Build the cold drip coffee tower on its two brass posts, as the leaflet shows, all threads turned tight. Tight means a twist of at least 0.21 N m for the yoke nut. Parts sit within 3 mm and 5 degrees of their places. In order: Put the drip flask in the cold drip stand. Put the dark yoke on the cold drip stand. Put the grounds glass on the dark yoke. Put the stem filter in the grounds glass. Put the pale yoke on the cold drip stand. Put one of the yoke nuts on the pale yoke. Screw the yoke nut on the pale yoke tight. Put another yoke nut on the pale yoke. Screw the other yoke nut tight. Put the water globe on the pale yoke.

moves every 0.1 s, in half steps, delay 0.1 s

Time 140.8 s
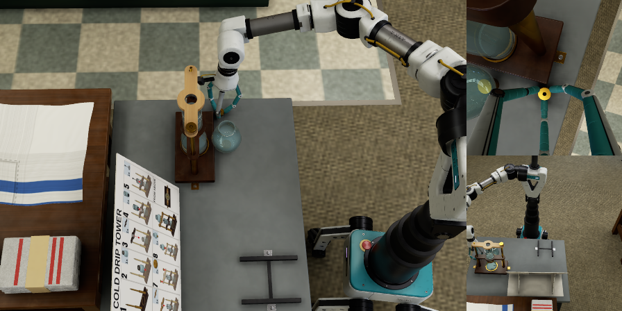C564 R498898490490599486523516596023t500483699i516510699m485509699e592806513

R487432520500490500500t500514496i481488493
R477408536500482500500m520489492
R468388548502472498500i480488492
R463378553502466498500t500515495
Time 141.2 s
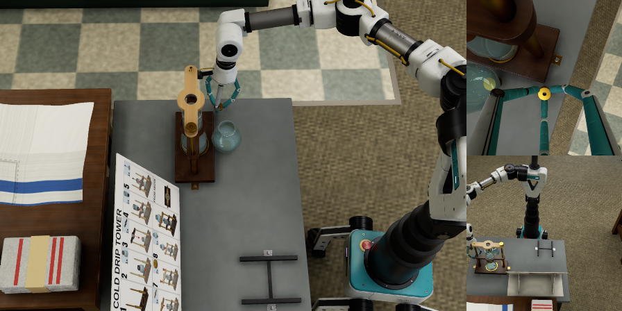C564 R497890492491599486519516597023t500483699i516509699m485509699e591803514

R461370546505460497500m521488492
R461366536504456499500
R468362515504454499500
R474360496504452499500
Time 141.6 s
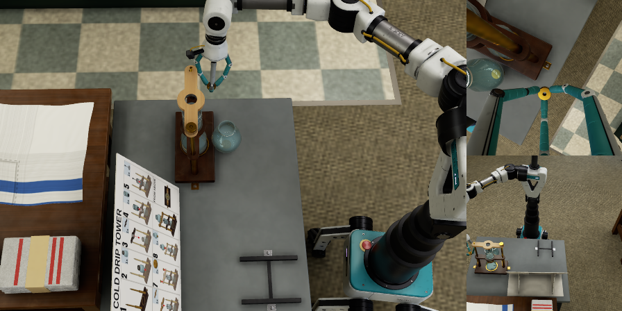C564 R490869501495599486496514599023t500483698i516510699m485509699e583793508

R483358478506452499500
R489358467506452499500
R493358470506452499500
R491358477506452499500
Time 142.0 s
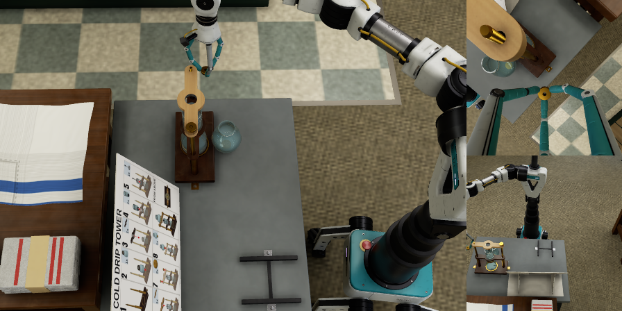C564 R487848499499599487471512595023t500483698i516510699m485509699e577782503

R484360480504456499500
R477366476504458499500
R473386457504464499500
R471410440504470499500
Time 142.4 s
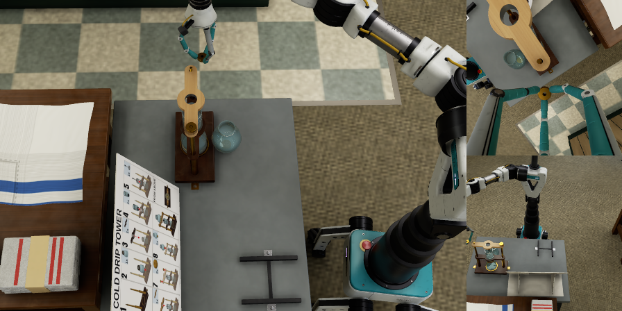C564 R484827496502599489449510585023t500483698i516510699m485509699e570770493

R476446437504478501500
R483476449504486501500
R493496468
hold
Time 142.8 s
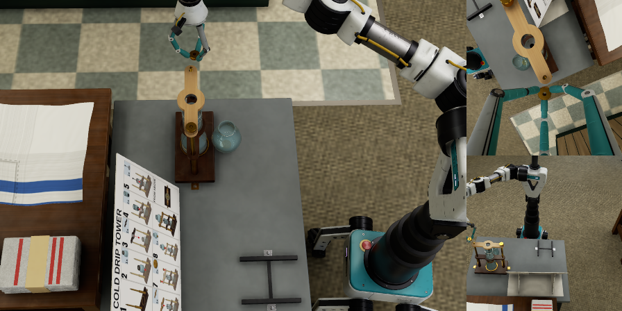C564 R480818488503600491440509579023t500483698i516510699m485509699e565766485

hold
hold
hold
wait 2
R507496497
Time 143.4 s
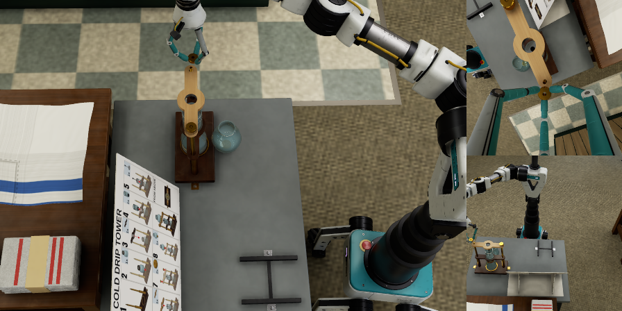C564 R479819486503600492439508579023t500483698i516510699m485509699e565766484

hold
Rt500514496i480487492m521489492
hold
hold
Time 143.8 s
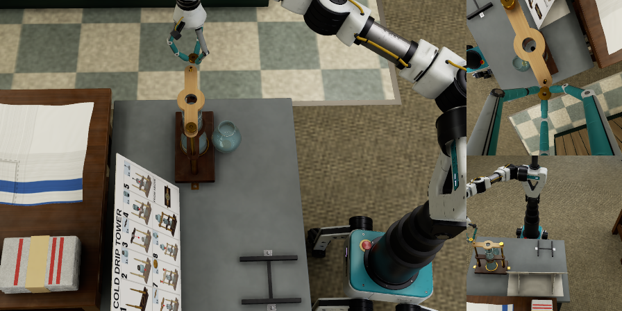C564 R479819486503600492439508579023t500483699i516509699m485509699e565766484

R501500486
R497504477498500502500
R495506470
R495508470
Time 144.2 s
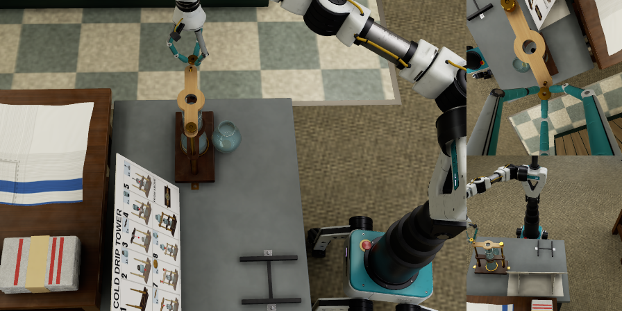C564 R479819484503600491439509578023t500483699i516509699m485509699e565767484

hold
R501502486
hold
hold
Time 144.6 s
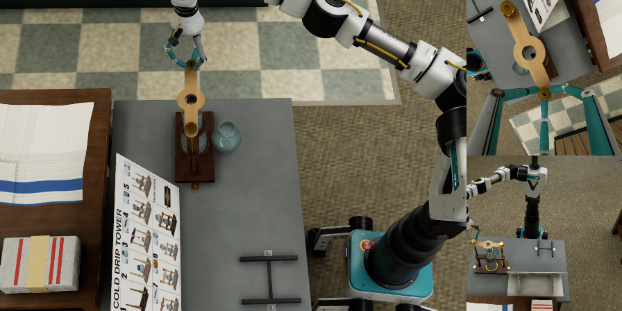C564 R478820482502600491439509579023t500483699i516509699m485509699e564767483

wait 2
R503500497i479488492
R503506497
R503510497
R505512497
R505510497
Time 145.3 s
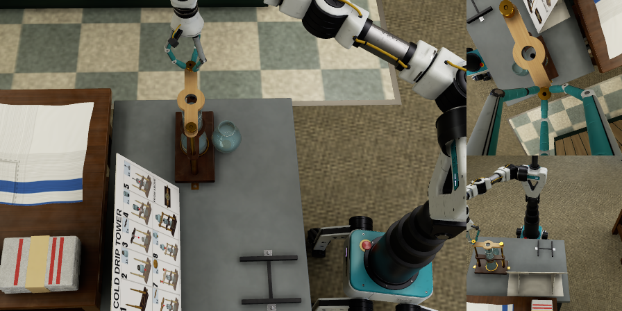C564 R478822482502600491439509578023t500483699i516509699m485509699e564768483

R505508497
R505504497
hold
R505498497
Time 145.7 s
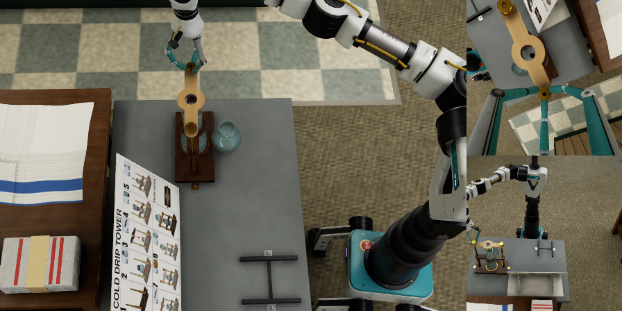C564 R478823482502600491439509578023t500483699i516509699m485509699e564769484

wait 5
Rt500513496i480489492m520489492
Rt500506499i490494497m510494497
Rt500499500i500500501m500500501
Ri501500500m499501500
Rt500499500i501500500m499501500
Rt500498500i501501499m499501499
Rt500497500i502501500m498501500
Rt500497500i503502500m497501500
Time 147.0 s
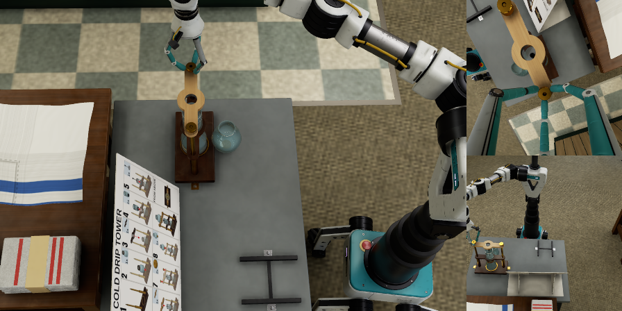C564 R478823482502600491439509578029t500480699i519511699m483511699e564769484

Rt500498500i502501500m497501500
Rt500498500
Rm498501500
R503496497504500501500t500499500i501500500
R503498495510500502500
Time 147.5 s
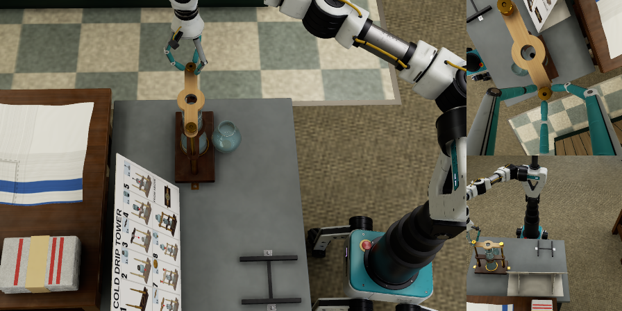C564 R478823482502600491439509578036t500476699i521512699m479512699e564769484

R503498495514500503500
R506498493516500504500t500499500
R505498495511500505500
R503498495507500504500
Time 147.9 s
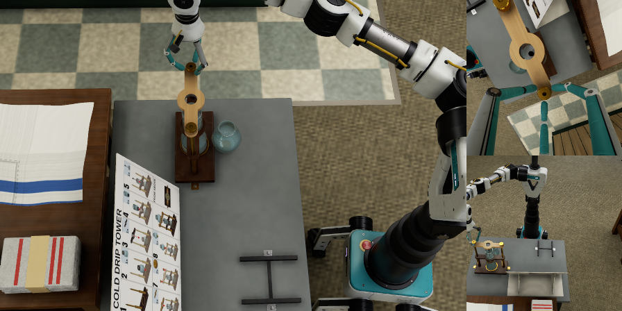C564 R478823482501600498439502579037t500475699i522512699m478513699e566768486

hold
hold
Rt500505500i495497500m505497500
Rt500511500i490495500m510494500
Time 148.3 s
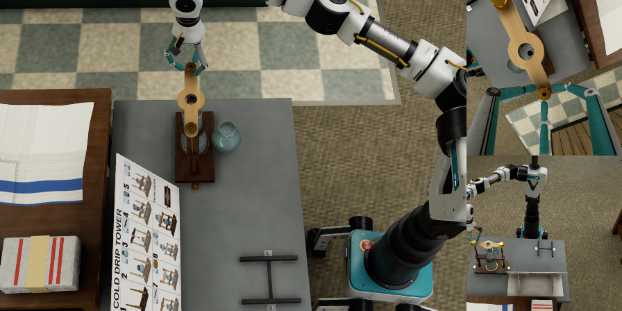C564 R478823482500600500439500579034t500476699i520511699m480512699e566768487

Rt500511500i490495500m510494500
Rt500501499i496498498m503498498
Rt500509496i486492494m513492494
Rt500517493i476486489m523486489
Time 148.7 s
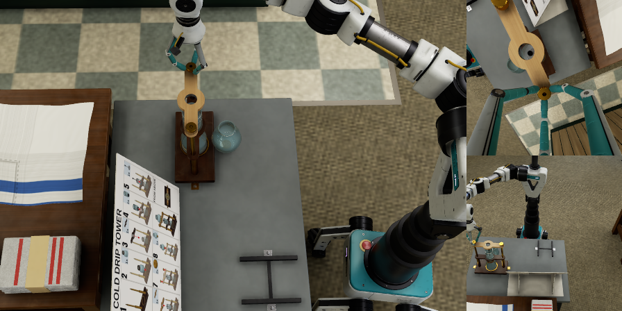C564 R478823482500600500438500579024t500481699i516509699m484509699e566769487

R505496497t500520492i474485488m525485488
Rt500519493m525486489
Rm524485489
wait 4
R503494497
R502492498
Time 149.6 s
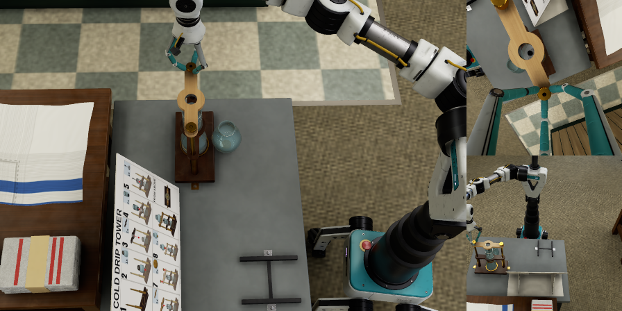C564 R478823482500600500438500579022t500482698i516508699m486509698e566769487

hold
hold
hold
R505494497500548500500
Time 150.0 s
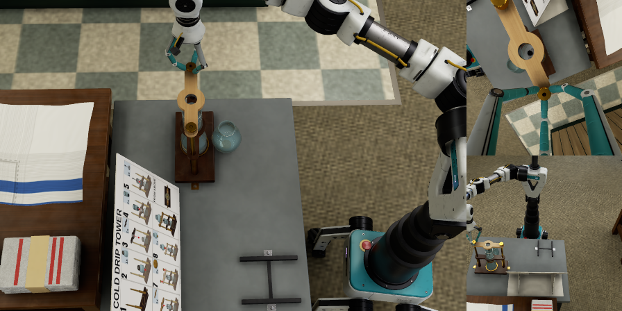C564 R478823482500600500438500579022t500482698i515509699m485509698e566768487

R505498497500596500500
R503498497500636500500
R503498497500652500500
R503498497500656500500
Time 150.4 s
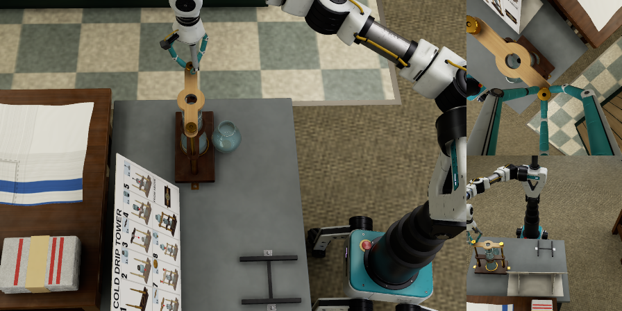C564 R478823482500600500492500600022t500482698i515509699m485508699e566768487

R503498497500658500500
R503498497500660500500
R505496497500660500500
R505496497500660500500
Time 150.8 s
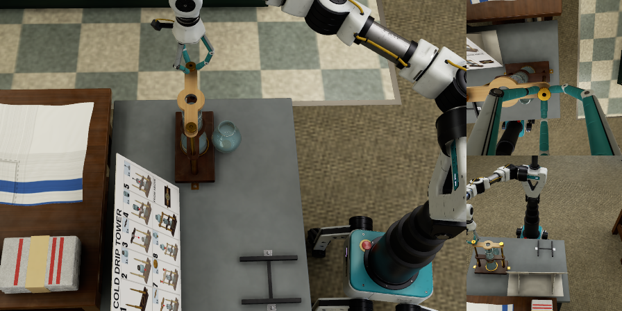C564 R478823482500600500570500571022t500482698i515509699m485508699e566769487

R505498497500660500500
R503498497500660500500
R503498497500660500500
R502496498500660500500
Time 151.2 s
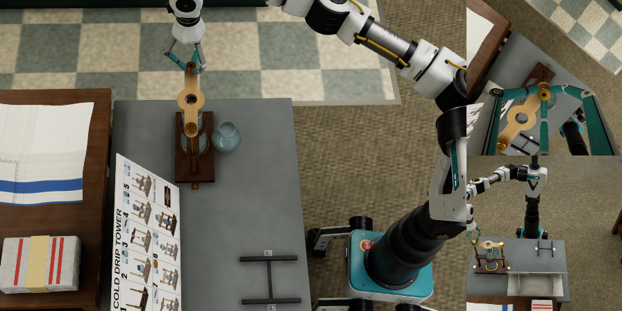C564 R478823482500600500600500494022t500482698i515509699m485508699e566769487

R502496498500660500500
R502496498500660498500
R503498497500660498500
R503498497500660500500t500518494i475484489m525487489
